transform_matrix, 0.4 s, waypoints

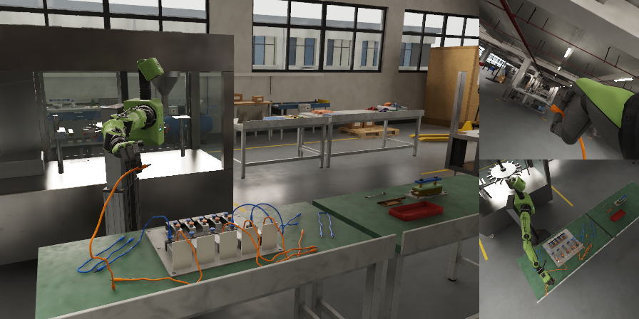R 336 -940 1311, 51 -53 -68, 29 -63 72, 0, tips 21 36 105, 19 56 107, 6 46 62, -10 44 55. Base. Camera 731 -2034 1629, -8 97 -24, 100 9 1
matrix: 0.809 0.291 0.511 0.336 0.564 -0.632 -0.532 -0.940 0.168 0.718 -0.675 1.311; gripper: 0.000; thumb: 0.021 0.036 0.105; index: 0.019 0.056 0.107; middle: 0.006 0.046 0.062; ring: -0.010 0.044 0.055
base: 0.000 0.000 0.000

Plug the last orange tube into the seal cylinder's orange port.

matrix: 0.813 0.268 0.518 0.336 0.554 -0.632 -0.542 -0.942 0.182 0.727 -0.662 1.319; thumb: 0.021 0.046 0.100; index: 0.021 0.046 0.101
